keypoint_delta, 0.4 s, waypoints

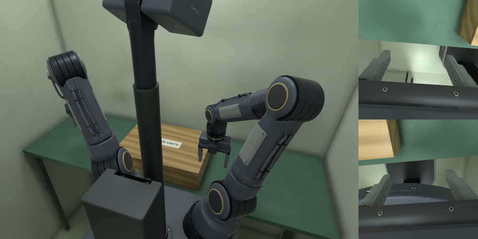R 133 634 689, 0 100 2, 94 1 -34, 90. L -452 624 915, 0 100 0, 94 0 -33, 90. Base. Camera 846, 0 54 84, 100 0 0

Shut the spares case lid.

R557490482498500495498500495 L500500500 B500500500
